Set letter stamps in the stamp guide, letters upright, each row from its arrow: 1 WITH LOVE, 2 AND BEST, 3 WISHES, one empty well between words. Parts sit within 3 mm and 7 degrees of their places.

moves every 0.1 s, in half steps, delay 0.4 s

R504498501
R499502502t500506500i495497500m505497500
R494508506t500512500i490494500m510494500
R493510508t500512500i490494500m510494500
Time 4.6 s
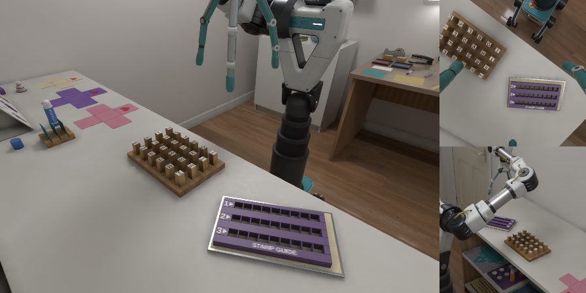C534 R509540379500600500579500439175t500404700i583548700m417548700e466483459

R495506507t500511500i491495500m509495500
Rt500511500i490495500m510495500
Rt500511500i491495500m509495500
Rt500511500i491495500m509495500
Rt500511500i491494500m509494500
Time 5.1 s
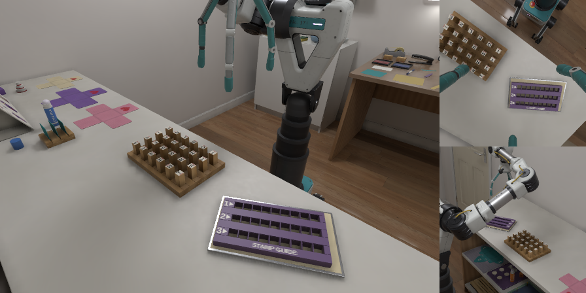C534 R507541380500600500579500439154t500417700i572542700m428542700e465484460

Rt500511500i491494500m509494500
Rt500511500i490494500m510494500
Rt500511500i490495500m510495500
R506496500t500511500i490495500m510495500
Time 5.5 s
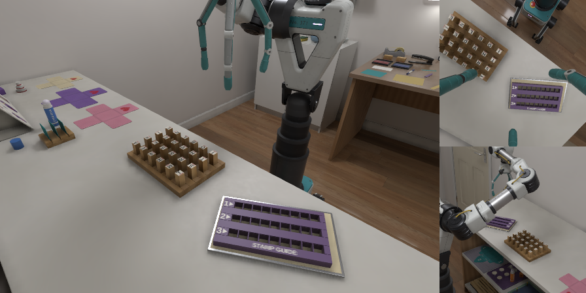C534 R507541380500600500579500439126t500432700i560535700m440535700e465484460

Rt500512500i490494500m510494500
Rt500512500i490494500m510494500
Rt500512500i490494500m510494500
Rt500512500i489494500m511494500
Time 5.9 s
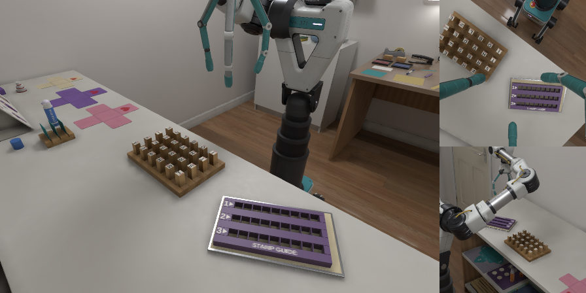C534 R507541380500600500579500439096t500447700i548528700m452528700e465484460

Rt500512500i489494500m511494500
Rt500513500i489494500m511494500
Rt500511500i489494500m511494500 B500503500
Rt500506500i495497500m505497500 B500514500
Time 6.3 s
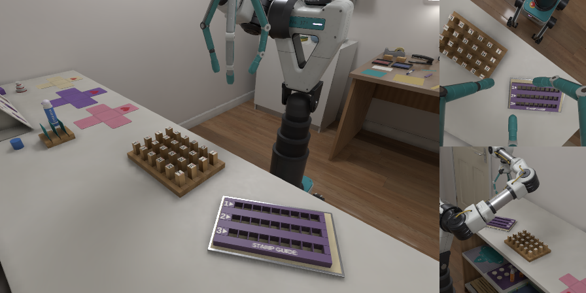C534 R508541380500600500579500439066t500463700i535520700m465520700e465484460

Rt500503500i495497500m505497500 B500530500
Rt500504499i495497499m505497499 B500543500
Rt500501500i499499500m501499500 B500549500
Rt500499500i499499500m501499500 B500545500
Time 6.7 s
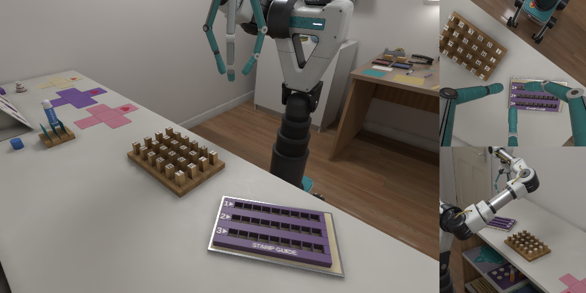C534 R508541380501600500579500439034t500479700i521512700m479512700e467484458

B500532500
B500514500
hold
hold
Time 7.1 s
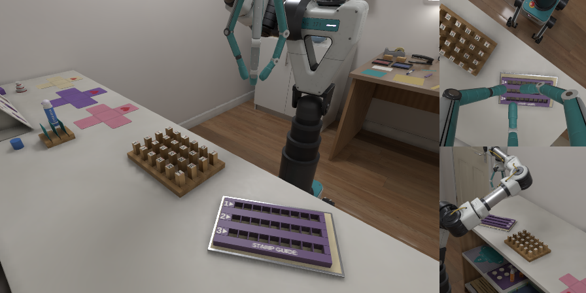C534 R524541368500600500580500439026t500481700i517510699m483510699e484483445

hold
hold
hold
R485512507499484502500 B500500500
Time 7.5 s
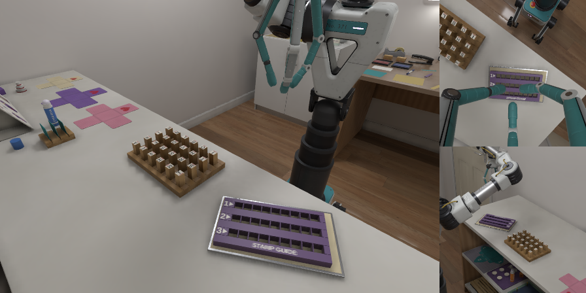C534 R528541364500600501579501439026t500480700i517510700m483510700e484484446

R455528520500468500500
R422544536500452500500
R406552543500444500500e440556557
R404556544499436502500
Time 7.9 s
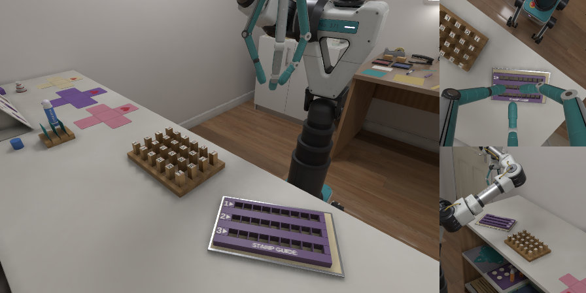C534 R526541366501600500579499439026t500480700i517510700m483510700e484484445

R404556544499432502500
R404558544499428502500
R404558544499424502500
R404558544499422502500e460556566
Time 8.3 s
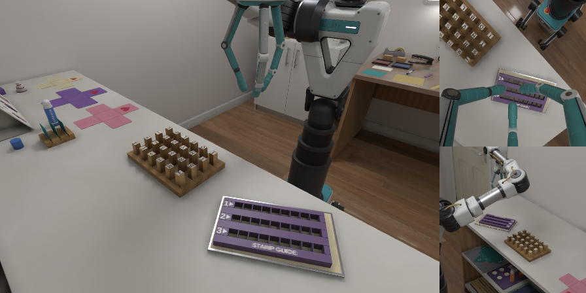C534 R514548371501600500593499463026t500480700i517510700m483510700e474493455

R404558544499418502500
R402558544501418503500
R401558546501418503500
R401558546501418503500
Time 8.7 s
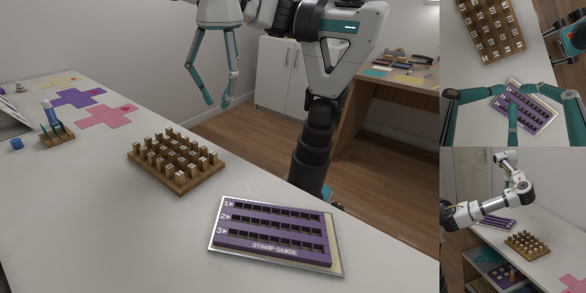C534 R497558378501600499600500504026t500480700i517510700m483510700e466504465

R404556544499420502500e481546565
R404556544499422502500e486540559
R404558544499426502500e488538557
R409562542499430502500e491538550
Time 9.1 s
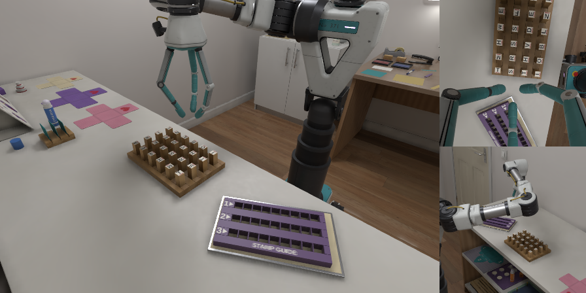C534 R480569386500600500587500549026t500480700i517510700m483510700e461512476

R422568536499434502500
R447566524499440502500
R474562514499448502500
R492540506499464502500
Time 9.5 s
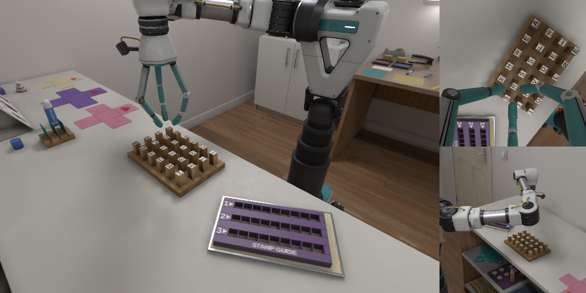C534 R463579393500600500557500582026t500480700i517510700m483510700e459519486

R499520502
hold
hold
hold
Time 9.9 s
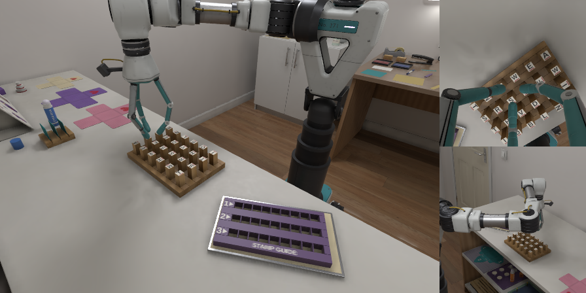C534 R454590397500600499527500596026t500480700i517510700m483510700e458524489

R500518500
R496538501502500501500
R493556502
R491562501503502499500
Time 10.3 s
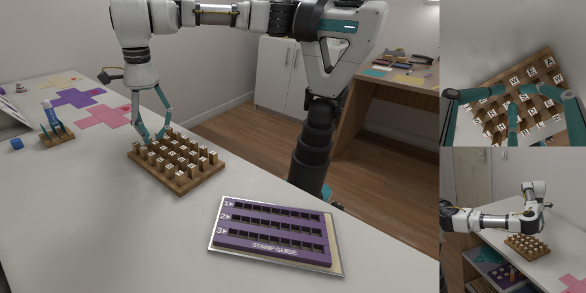C534 R454592397500600499522501598026t500480700i517510700m483510700e458524490

R496556501
R499550502e500516500
R502532501
hold
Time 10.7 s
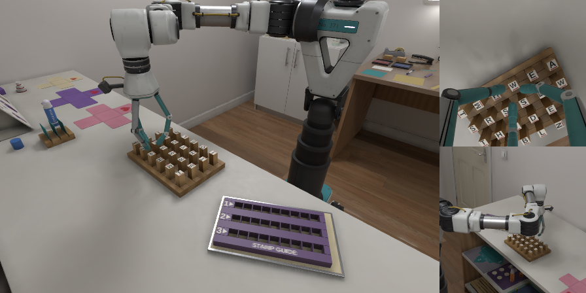C534 R453600397500600500522500597026t500480700i517510700m483510700e458528489

hold
hold
hold
Rt500503500i497499500m503499500
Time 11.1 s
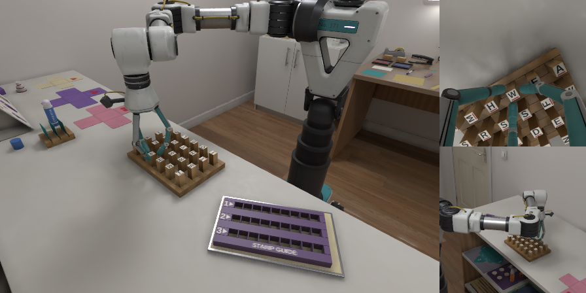C534 R452606397501600501523499597026t500480700i517510700m483510700e458530489

Rt500505500i495497500m505497500
Rt500505500
Rt500505500i496497500m501499500
Rt500503499i497498499m504498499
Rt500505498i494497497m507496497
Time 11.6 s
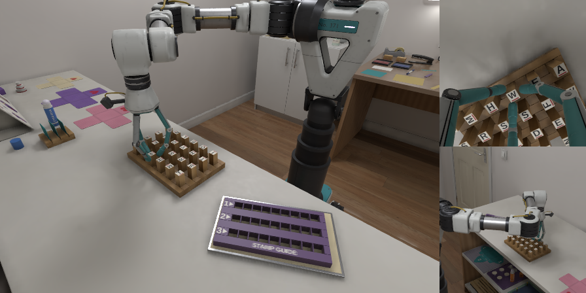C534 R452607397501600501523499597021t500483700i514508700m486509700e458530489

R503494499t500504498m507495497
R503472499499502502500i495497498
R504448499499506502500i496498499m505496498
R507430498499520502500
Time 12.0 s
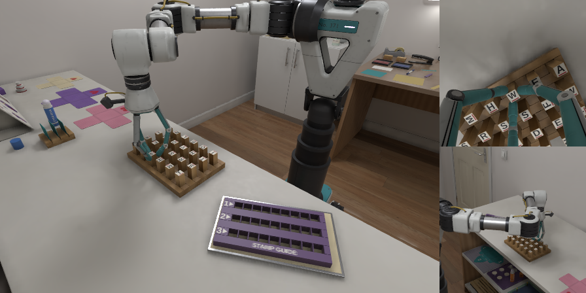C534 R452606397501600501523499597018t500485700i512507700m486509700e458530489

R510426497500534500500
R522436486500546500500
R538448475502554501500
R552466466502560501500e503484467
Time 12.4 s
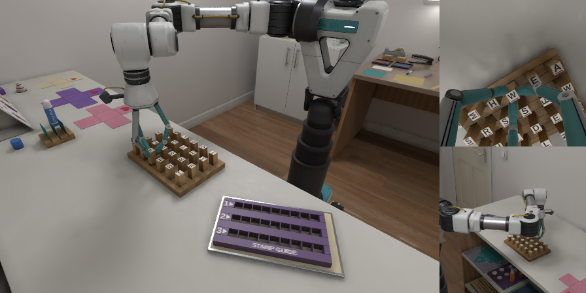C534 R452600397500600500527500596017t500484699i512507699m487508699e458528489

R561480460502566501500e505484457
R563490459500570500500
R563494459500572500500
R563498459500576500500
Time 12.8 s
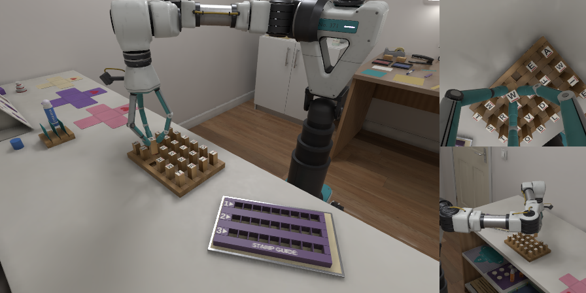C534 R457591394500600500553500585017t500484699i512507699m487508699e458524485

R563498459500578500500
R564498457500580500500e509492457
R564496457498580499500
R563496459500582500500m505495498
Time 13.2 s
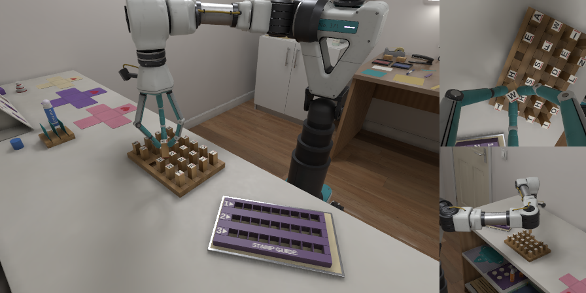C534 R467591387500600501583500556017t500484699i512507699m487508699e459523478

R565498459500582500500
R563498459500584500500
R563498459500582500500
R563496459498582499500e517492451
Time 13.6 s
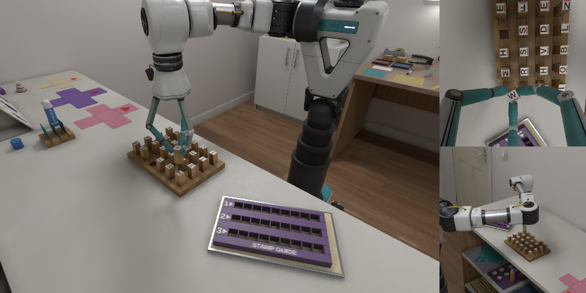C534 R477590380500600501599500513017t500484699i512507699m487508699e461521470

R565498459498580499500
R563496459498578499500
R563498459500574500500
R563498459500572500500
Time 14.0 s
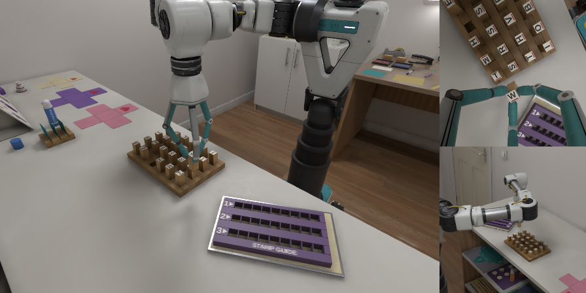C534 R487591373500600501594500466017t500484699i512507699m487508699e464521461

R564500457500568500500
R563502459500564500500e526496450
R563506459498558499500e529494449
R560510462498552499500
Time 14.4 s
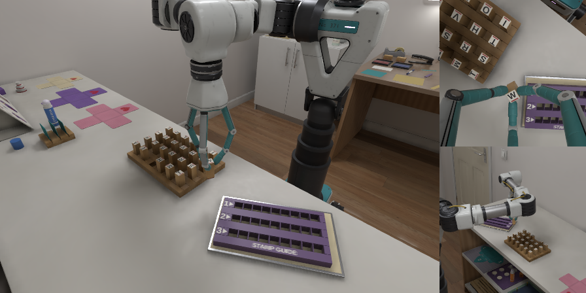C534 R498591366500600500571500429017t500484699i512507699m487508699e468519452

R555512464498544499500
R538508477500528500500
R522504486
hold
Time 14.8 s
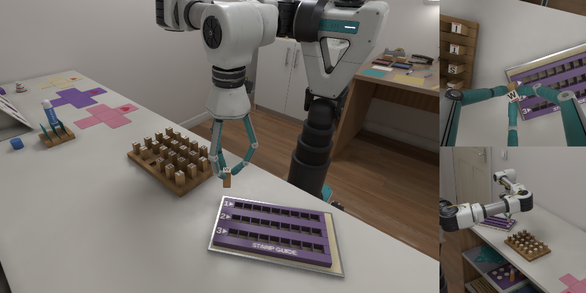C534 R508592359501600500542500409017t500484699i512507699m487508699e472518444

hold
hold
R503508503499500502500
R505520504499500504500
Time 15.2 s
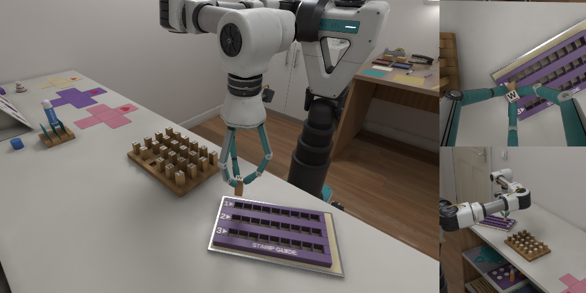C534 R512593355500600500531500405017t500484699i512507699m487508699e475519440

R505536504
R504544501
R502546501i497499499m505495498
R502542501
R502536501
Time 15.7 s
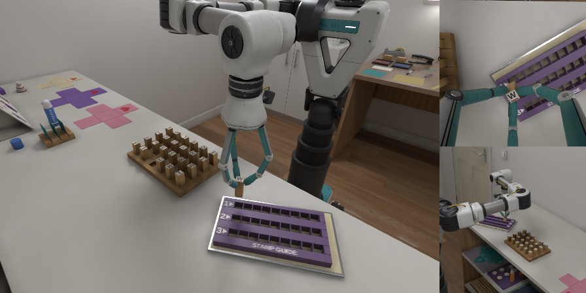C534 R513595356499600500531500405017t500484699i512507699m487508699e475520440

R504530501
R504522501
hold
hold
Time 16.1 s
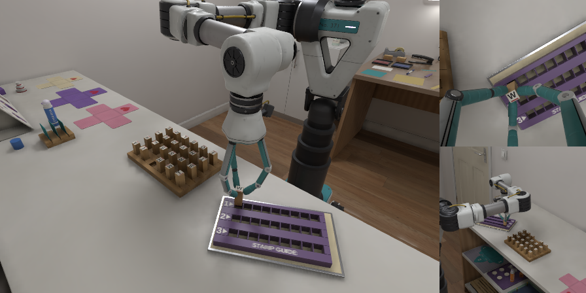C534 R512602356499600500531500405017t500484699i512507699m487508699e475524439

hold
hold
Rt500502499i499499499m503498499
Rt500500501i500500501m500500501
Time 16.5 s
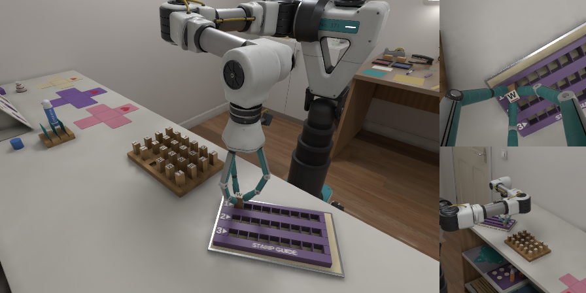C534 R513607356499600499531500405017t500484699i512507699m487508699e474526439

Rt500499500i501501500m499500500
Rt500498500i501501500m498500500
Rt500498499i502501499m498501499
Rt500498500i503501500m498501500
Ri503502500
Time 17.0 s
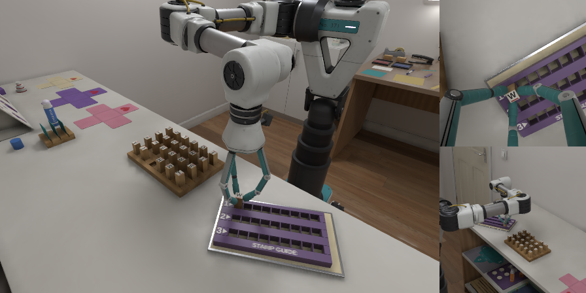C534 R513607356499600499531500405019t500483700i513508700m486509700e474526439

Rm499501500
R502484501i502501500
R501462503500498500500
R495446521500492500500e488468521
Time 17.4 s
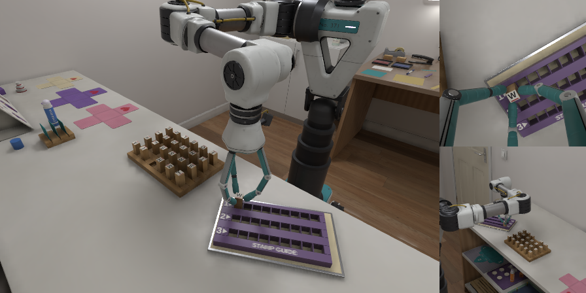C534 R513607356499600499531500405025t500481699i515509699m483509700e474526439

R483444555500482500500
R471458589502474501500t500499500
R461474611502466501500
R457488621503462499500
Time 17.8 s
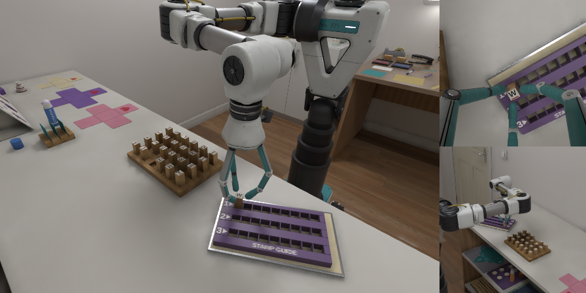C534 R512602357499600499532500405027t500481700i517510699m483510700e474524440

R456496624503460499500
R459500623503460499500e459504623
R461504618503460499500e469502618
R467512601503464499500e476510604
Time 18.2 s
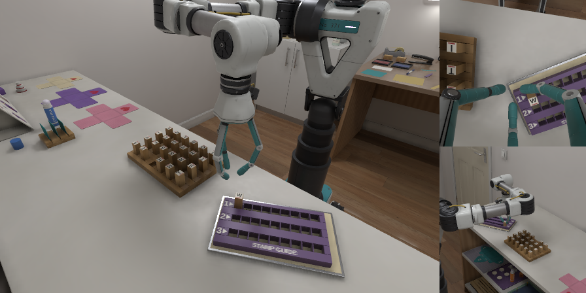C534 R506597373499600499548500412027t500480700i517510699m483510700e466521456

R475522576502470501500e484516581
R486528550502480501500
hold
hold
